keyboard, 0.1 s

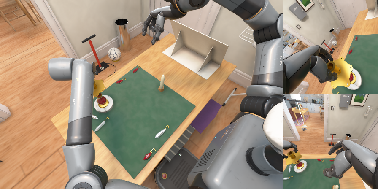R 24 341 502, -41 88 -26, -41 8 91, 33, tips 17 13 123, 27 80 125, 6 44 75, -13 40 67. L -265 506 406, 0 100 0, 18 0 -98, 42, tips 17 -18 123, 26 -76 125, 6 -76 124, -13 -40 67. Camera 762, -3 84 54, 100 3 0

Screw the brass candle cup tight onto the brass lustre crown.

L> x9
